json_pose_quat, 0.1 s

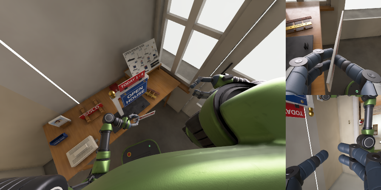R 248 -325 1275, 18 97 -16, -98 19 1, 16, tips 0 -17 145, 12 16 146, -12 16 146. L 348 -67 850, 20 -83 -52, -98 -19 -7, 0, tips 0 8 144, 12 -7 146, -12 -7 146. Base. Camera 96 -25 1620, 50 -18 -85, -34 -94 0
{"right": {"position": [0.248, -0.325, 1.275], "rotation": [0.497, -0.485, 0.588, 0.415], "gripper": 0.016, "thumb": [0.000, -0.017, 0.145], "index": [0.012, 0.016, 0.146], "middle": [-0.012, 0.016, 0.146]}, "left": {"position": [0.348, -0.067, 0.850], "rotation": [0.289, 0.662, -0.566, 0.398], "gripper": 0.000, "thumb": [0.000, 0.008, 0.144], "index": [0.012, -0.007, 0.146], "middle": [-0.012, -0.007, 0.146]}, "base": [0.000, 0.000, 0.000]}

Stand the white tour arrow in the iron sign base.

{"right": {"thumb": [0.000, -0.018, 0.145]}, "left": {"position": [0.397, -0.062, 0.838], "rotation": [0.257, 0.706, -0.507, 0.423], "thumb": [0.000, -0.015, 0.131], "index": [0.012, 0.014, 0.136], "middle": [-0.012, 0.013, 0.135]}}
